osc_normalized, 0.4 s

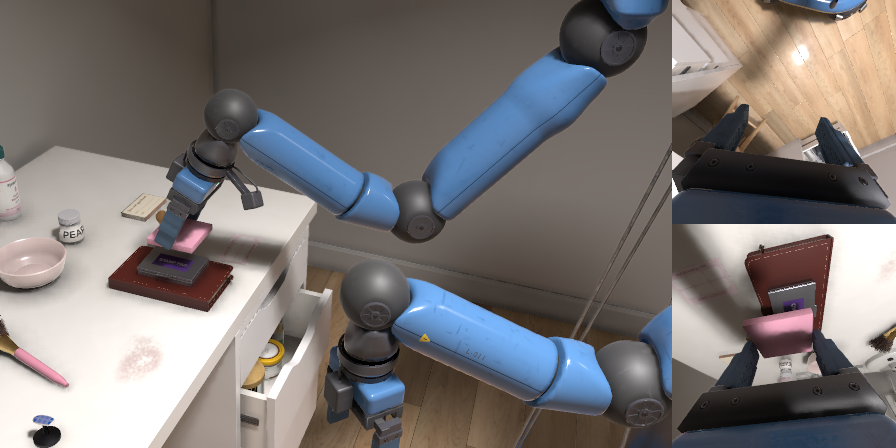R 612 -487 96, 29 -31 -91, 71 71 -1, 75. L 531 -45 17, 0 0 -100, 0 100 0, 94. Camera 889 472 700, -43 -74 -51, -88 47 6

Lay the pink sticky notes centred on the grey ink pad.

[0.096, 0.063, -0.073, 0.000, 0.000, 0.000, -0.47, 0.000, 0.000, 0.000, 0.000, 0.000, 0.000, -1.00]
